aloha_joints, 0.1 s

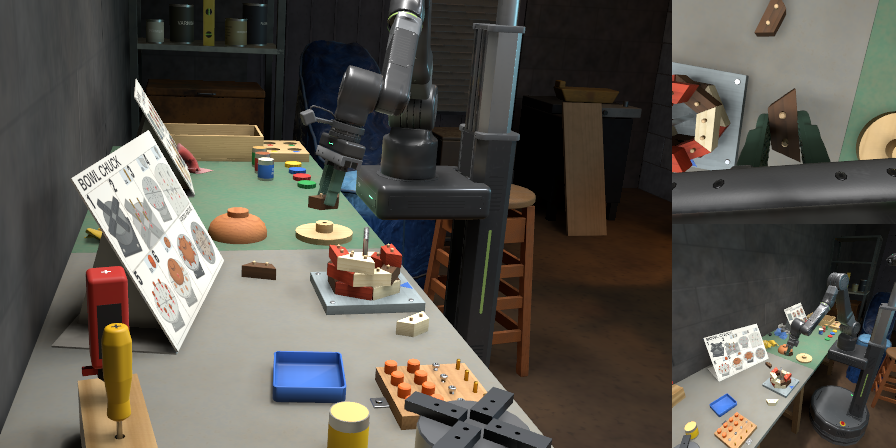R joints -67 41 92 -19 39 -114, 365 442 148, 25 6 -97, 26 -97 0, 25. Torso joints 475. Base. Camera 659 1884 527, -21 -94 -28, -98 20 5
[-1.168, 0.720, 1.600, -0.330, 0.687, -1.993, 0.23, 0.475, 0.000, 0.000, 0.000]

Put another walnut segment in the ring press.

[-1.217, 0.788, 1.452, -0.267, 0.725, -2.194, 0.00, 0.475, 0.000, 0.000, 0.000]
